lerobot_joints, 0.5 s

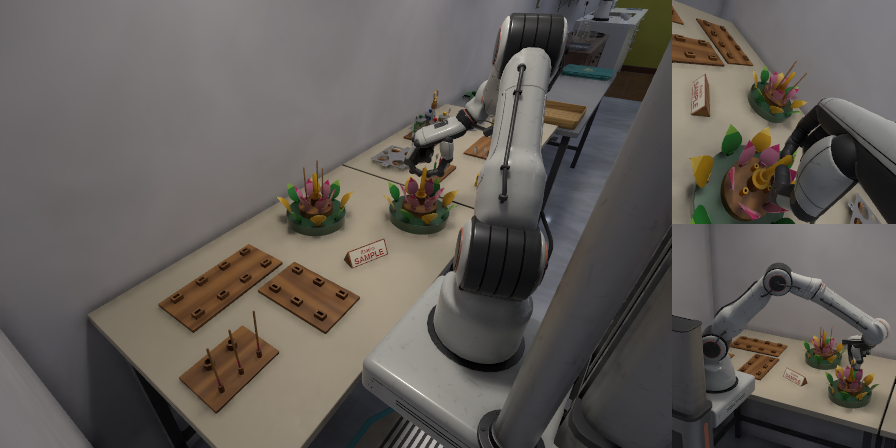R joints 67 36 86 21 86 -145, 429 -456 153, 10 6 -99, 84 53 12, 1, tips 25 49 154, 26 79 157, 9 64 89, -14 61 79, -31 59 72. Torso joints 551. Base. Camera -41 508 698, 53 -62 -57, -76 -65 -1
{"j1.pos": 66.7, "j2.pos": 36.3, "j3.pos": 86.0, "j4.pos": 20.7, "j5.pos": 86.3, "j6.pos": -144.7, "grip.pos": 1, "thumb_x.pos": 24.8, "thumb_y.pos": 49.2, "thumb_z.pos": 154.1, "index_x.pos": 25.8, "index_y.pos": 79.4, "index_z.pos": 157.3, "middle_x.pos": 9.5, "middle_y.pos": 63.7, "middle_z.pos": 88.6, "ring_x.pos": -14.1, "ring_y.pos": 60.9, "ring_z.pos": 79.1, "little_x.pos": -31.2, "little_y.pos": 59.1, "little_z.pos": 71.7, "t1.pos": 551.3, "forward.pos": 0.0, "left.pos": 0.0, "turn_left.pos": 0.0}

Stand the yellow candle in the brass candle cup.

{"j1.pos": 66.7, "j2.pos": 37.2, "j3.pos": 86.5, "j4.pos": 21.4, "j5.pos": 85.1, "j6.pos": -145.3, "grip.pos": 0, "thumb_x.pos": 25.1, "thumb_y.pos": 53.1, "thumb_z.pos": 153.0, "index_x.pos": 26.7, "index_y.pos": 74.6, "index_z.pos": 154.8, "middle_x.pos": 9.5, "middle_y.pos": 63.1, "middle_z.pos": 89.5, "ring_x.pos": -14.3, "ring_y.pos": 61.3, "ring_z.pos": 78.7, "little_x.pos": -30.6, "little_y.pos": 59.1, "little_z.pos": 71.7, "t1.pos": 551.3, "forward.pos": 0.0, "left.pos": 0.0, "turn_left.pos": 0.0}
